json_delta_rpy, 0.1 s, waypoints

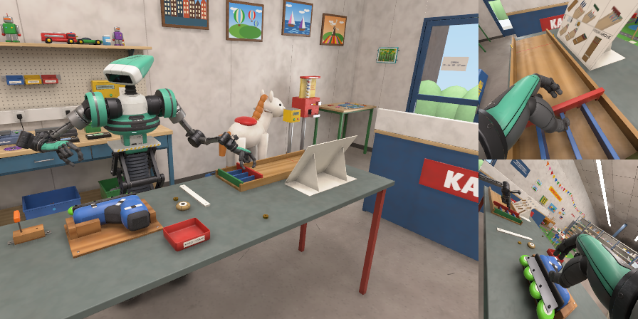R 401 -370 243, 35 47 -81, 47 66 59, 33, tips 15 23 124, 24 71 125, 6 71 125, -10 40 66, -21 39 60. L 512 509 77, 50 -1 -86, -3 -100 -1, 53, tips 14 -9 123, 24 -77 125, 6 -77 125, -10 -41 65, -22 -40 58. Base. Camera 1839 -481 697, -78 54 -33, 56 83 2

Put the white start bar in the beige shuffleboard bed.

{"right": {"position": {"x": -0.4, "y": 0.8, "z": -0.3}, "rotation": {"roll": -0.3, "pitch": -0.2, "yaw": 0.3}, "grip": 0.36, "thumb": {"thumb_x": -0.1, "thumb_y": 0.1, "thumb_z": 0.0}, "middle": {"middle_x": 1.0, "middle_y": 0.1, "middle_z": -0.1}, "ring": {"ring_x": -0.1, "ring_y": 1.3, "ring_z": -1.1}, "little": {"little_x": -0.1, "little_y": 0.5, "little_z": -0.4}}, "left": {"position": {"x": 1.3, "y": -13.7, "z": 23.3}, "rotation": {"roll": -0.1, "pitch": 0.0, "yaw": 0.1}, "grip": 0.53, "thumb": {"thumb_x": 1.2, "thumb_y": -5.0, "thumb_z": 1.1}, "index": {"index_x": 0.0, "index_y": -2.0, "index_z": -0.1}, "middle": {"middle_x": 0.2, "middle_y": -2.2, "middle_z": -0.1}, "ring": {"ring_x": -0.1, "ring_y": 0.0, "ring_z": 0.2}, "little": {"little_x": 0.2, "little_y": -0.1, "little_z": 0.2}}, "base": {"forward": 0.0, "left": -0.1, "turn_left": 0.0}}
